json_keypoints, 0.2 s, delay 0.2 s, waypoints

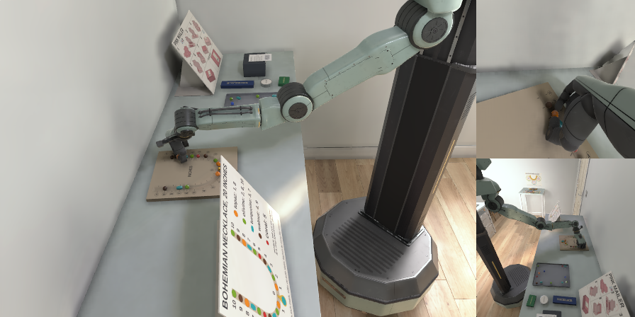R 653 -512 13, 0 -1 -100, -19 -98 1, 8, tips 22 35 128, 24 72 130, 8 53 81, -13 50 72. Base. Camera 1071 451 859, -44 -62 -65, -77 63 -8
{"arm": {"points": [653.5, -510.8, 132.9, 656.2, -497.8, 12.8, 650.8, -525.3, 13.0], "thumb": [22.0, 35.4, 128.1], "index": [24.3, 72.3, 130.4], "middle": [8.0, 52.7, 80.5], "ring": [-13.1, 49.8, 71.5]}, "base": [0.0, 0.0, 0.000]}

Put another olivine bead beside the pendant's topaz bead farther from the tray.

{"arm": {"points": [653.5, -510.8, 140.9, 656.5, -496.1, 20.8, 650.5, -527.0, 21.0], "thumb": [22.0, 34.6, 129.1], "index": [23.4, 77.4, 130.4], "middle": [8.0, 52.6, 88.3], "ring": [-13.1, 48.7, 78.4]}, "base": [0.3, 0.1, 0.000]}
